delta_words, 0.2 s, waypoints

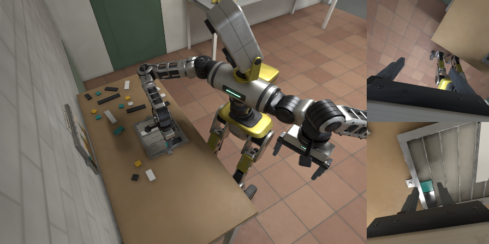R -131 934 682, 0 100 1, -47 0 88, 46. L 302 598 342, 0 100 0, -72 0 69, 110. Base. Camera 975, -4 75 66, 100 5 0

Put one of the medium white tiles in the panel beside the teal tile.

R left 6 up 17 away 22 tipaway 0 open 1 L right 0 B500500500
